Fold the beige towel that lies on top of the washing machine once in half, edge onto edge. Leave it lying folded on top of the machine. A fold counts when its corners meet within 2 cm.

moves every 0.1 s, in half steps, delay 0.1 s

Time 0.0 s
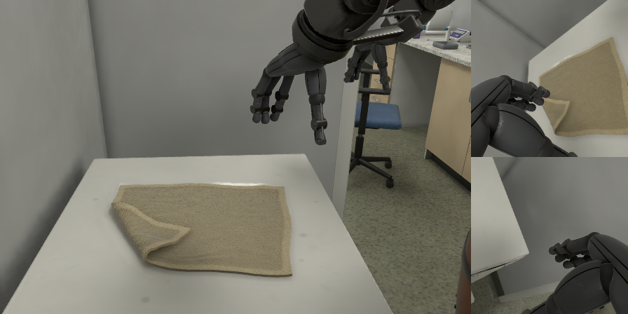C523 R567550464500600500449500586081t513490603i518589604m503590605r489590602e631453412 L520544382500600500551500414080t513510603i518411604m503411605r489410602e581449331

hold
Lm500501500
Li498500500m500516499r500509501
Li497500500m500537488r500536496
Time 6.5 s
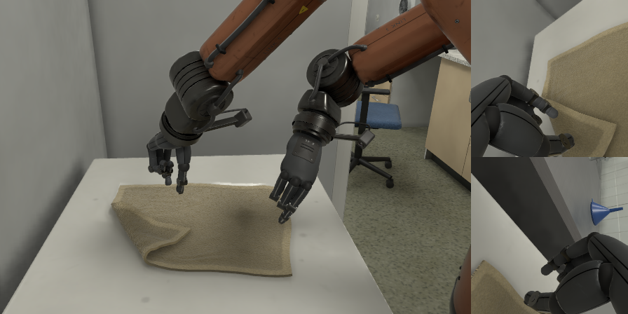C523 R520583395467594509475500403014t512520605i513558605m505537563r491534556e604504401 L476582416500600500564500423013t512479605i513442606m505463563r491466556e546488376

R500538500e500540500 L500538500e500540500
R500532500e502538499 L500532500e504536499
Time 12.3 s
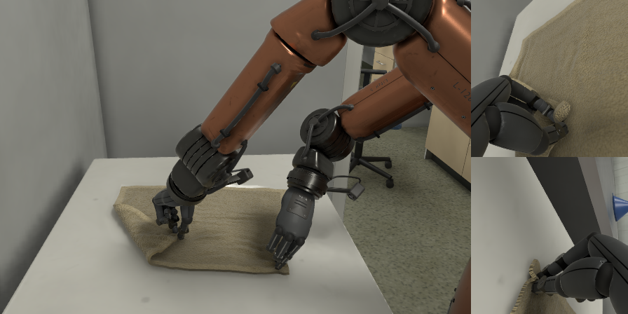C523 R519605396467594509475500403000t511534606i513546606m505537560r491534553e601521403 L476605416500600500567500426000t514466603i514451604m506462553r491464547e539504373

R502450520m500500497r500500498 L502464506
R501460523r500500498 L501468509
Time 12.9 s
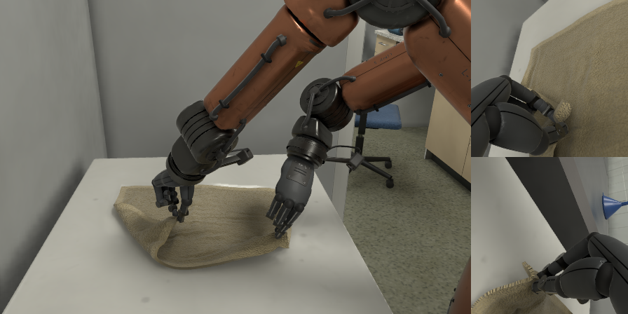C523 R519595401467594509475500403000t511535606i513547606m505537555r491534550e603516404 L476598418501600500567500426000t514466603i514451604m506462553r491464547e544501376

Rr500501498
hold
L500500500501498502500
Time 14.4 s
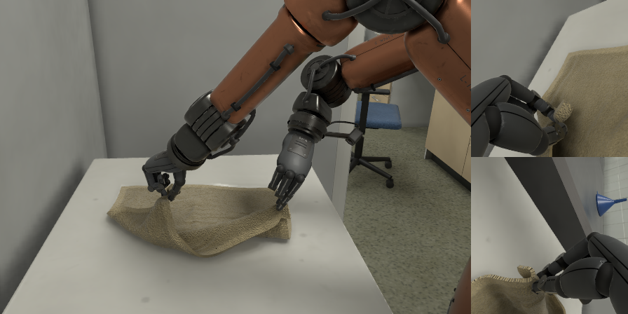C523 R521587411467594509475500403000t511535606i513547606m505538553r491536547e605514409 L471592426497598518589510456000t513466603i514451604m506462553r491464547e542501371

R505492535 L475486527518468502500t501492497e479520488
R504492538 L476490529517468500500e484518501
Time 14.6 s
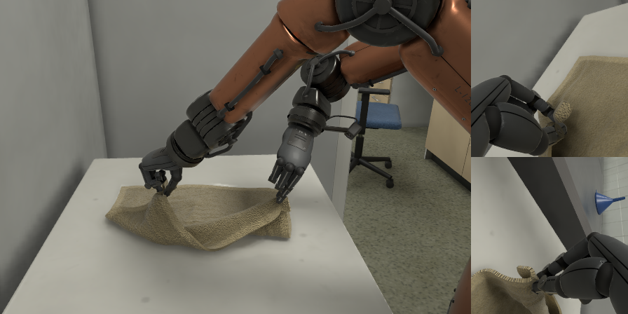C523 R521585416467594509475500403000t511535606i513547606m505538553r491536547e606514413 L468591430494597525595513470000t513466602i514451604m506462553r491464547e539504368

R506494540 L476492529517470500500e485518510
R504496538 L477496526516470499500e486518515
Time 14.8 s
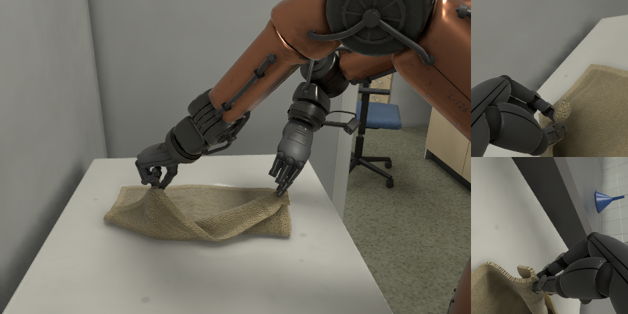C523 R522585420467594509475500403000t511535606i513547606m505538553r491536547e606514414 L465590432492595529597515480000t512466602i514451604m506462553r491464547e538505368

R506500537 L477496526516468499500
R506504537 L478498528516468501500
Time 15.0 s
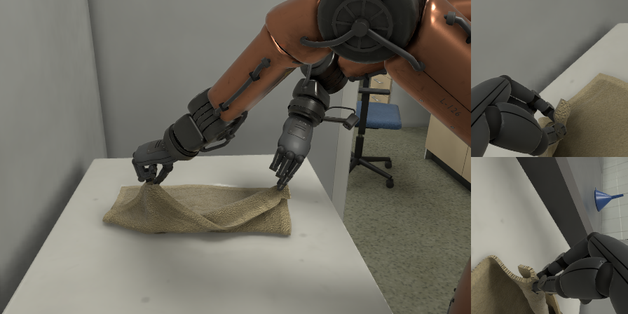C523 R522584424467594509475500403000t511535606i513547606m505538553r491536547e606514416 L463589435489593534599515492000t512466602i514451604m506462553r491464547e536507370

R504508538 L478502528516468501500
R506510537 L478504528517468500500
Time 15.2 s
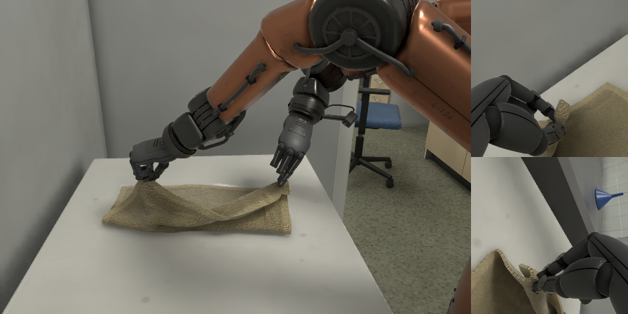C523 R523585428467594509475500403000t511535606i513547606m505538553r491536547e605515419 L460589439484591538599515506000t512466602i514451604m506462553r491464547e535510372

R505512535 L478506528517468500500
R504514534 L478508528516470499500
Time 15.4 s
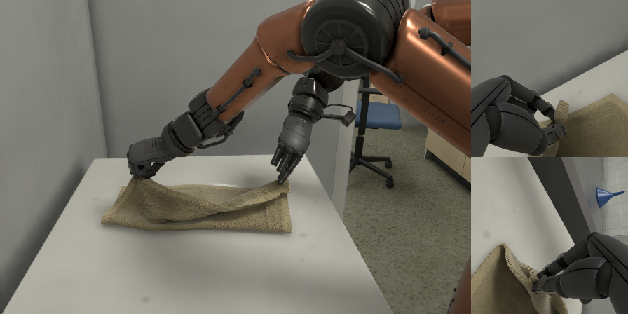C523 R523586432467594509475500403000t511535606i513547606m505538553r491536547e605517421 L457589442479588542597514519000t511466602i514451604m506462553r491464547e533513376

R504520531 L480512528516470499500
R505524528 L483514524516470501500
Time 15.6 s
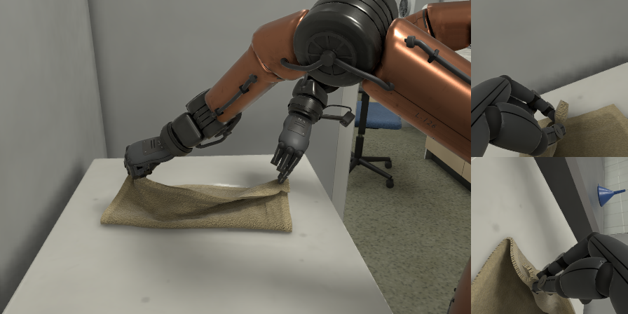C523 R524588436467594509475500403000t511535606i513547606m505538553r491536547e605518423 L455590445475586544594512531000t511466602i514451604m506462553r491464547e532516379

R504524524 L486516522514472503500
R502522520 L488518518513474501500
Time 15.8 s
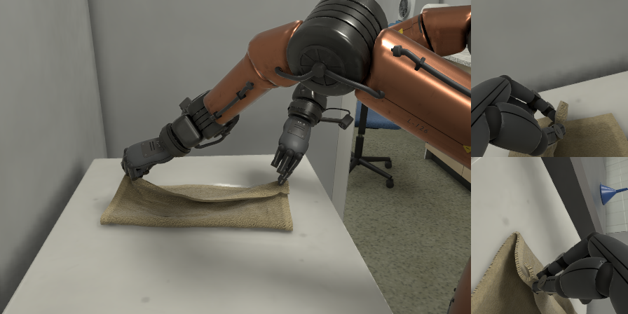C523 R524591439467594509475500403000t511535606i513547606m505538553r491536547e604520425 L452592448469583546590509543000t511465602i514451604m506462553r491464547e531520383

R500522514 L490520514512478499500
R502520511 L494520512510480500500
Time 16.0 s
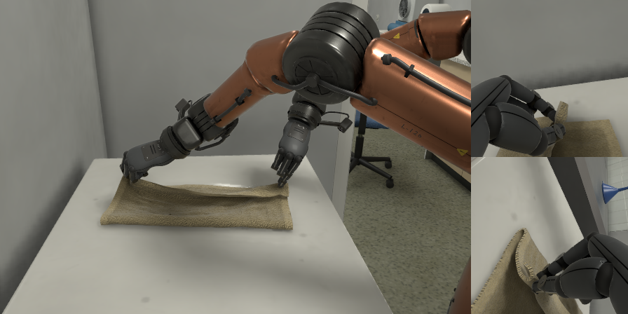C523 R524593442467594509475500403000t511535606i513547606m505538553r491536547e604522427 L451594450465581547585507552000t511465602i514451604m506462553r491464547e530523386

R503518508 L497516509508482502500
R502516506 L499514506507486500500
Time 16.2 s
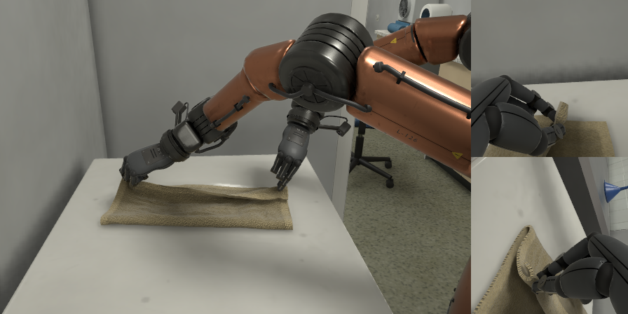C523 R524595443467594509475500403000t511535606i513547606m505538553r491536547e603523428 L450596451461579547581505559000t511465602i514451604m506462553r491464547e530526389

R501514504 L499512503507488500500
R499510503 L501512504504490499500
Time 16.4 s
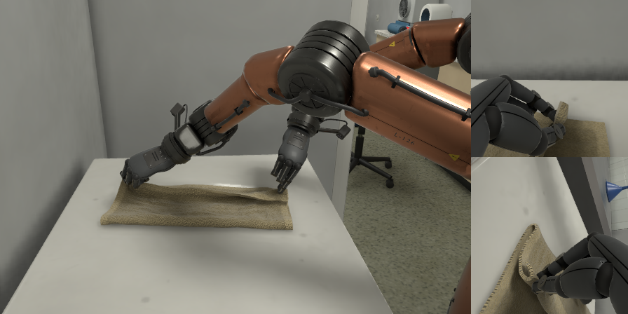C523 R525597444467594509475500403000t511535606i513547606m505538553r491536547e603525429 L450598452458578547577503563000t511465602i514451604m506462553r491464547e530529391

R501506502 L501506502503494501500
R501504502 L501504502503496501500
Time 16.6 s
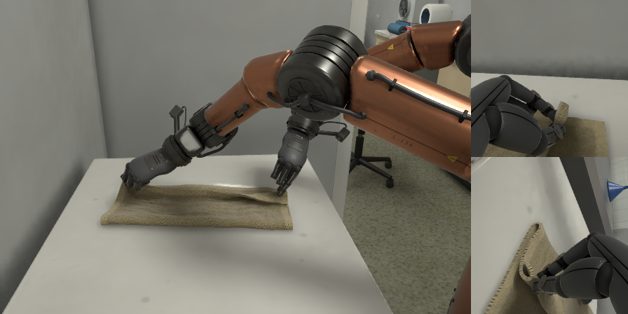C523 R525599444467594509475500403000t511535606i513547606m505538553r491536547e603526429 L449600453456577547574501567000t511465602i514451604m506462553r491464547e530530392

hold
hold
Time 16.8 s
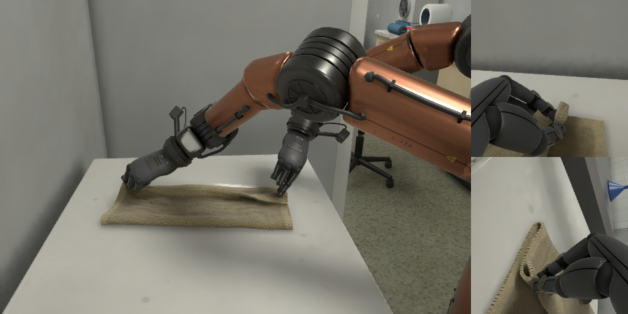C523 R525599444467594509475500403000t511535606i513547606m505538553r491536547e603526429 L449600453456576547574501568000t511465602i514451604m506462553r491464547e530531393

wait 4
L502498499
hold
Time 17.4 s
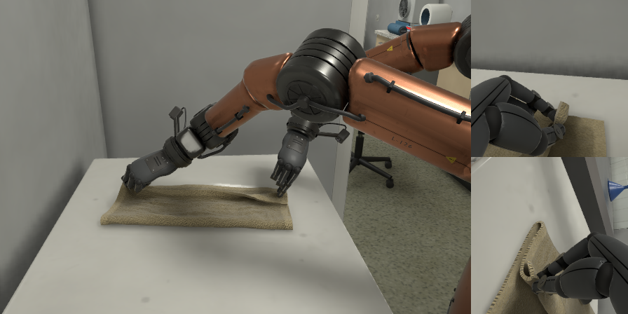C523 R525599444467594509475500403000t511535606i513547606m505538553r491536547e603526429 L449600453456576547573501568000t511465602i514451604m506462553r491464547e530531393

hold
hold
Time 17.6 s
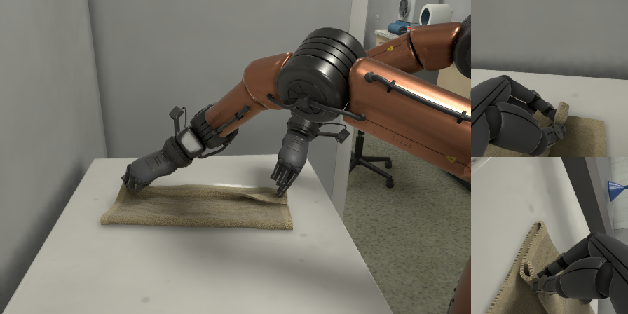C523 R525599444467594509475500403000t511535606i513547606m505538553r491536547e603526429 L450600453456576547573501568000t511465602i514451604m506462553r491464547e530531393

R500498500 L500498500
R501492509 L500492507
R501490516 L501488516
